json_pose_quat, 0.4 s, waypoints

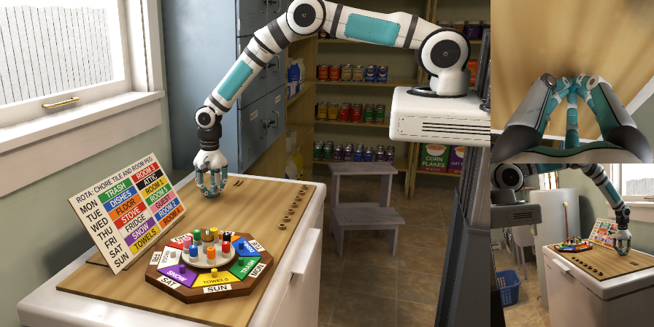R 693 50 31, 0 0 -100, 76 -65 0, 10, tips 0 -13 146, 13 -4 147, 8 11 147, -8 10 147, -12 -4 148. Base. Camera 162 1226 568, 31 -89 -32, -94 -33 -1
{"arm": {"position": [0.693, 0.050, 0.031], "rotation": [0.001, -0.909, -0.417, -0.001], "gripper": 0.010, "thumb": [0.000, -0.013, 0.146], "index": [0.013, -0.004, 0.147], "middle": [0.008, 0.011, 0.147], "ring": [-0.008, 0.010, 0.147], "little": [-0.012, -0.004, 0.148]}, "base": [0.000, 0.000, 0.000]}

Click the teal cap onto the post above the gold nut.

{"arm": {"position": [0.674, 0.095, 0.080], "rotation": [0.000, -0.909, -0.417, -0.002], "gripper": 0.000, "thumb": [0.000, -0.005, 0.142], "index": [-0.001, 0.001, 0.139], "middle": [-0.001, -0.001, 0.139], "ring": [0.000, -0.001, 0.139], "little": [0.003, 0.002, 0.139]}}
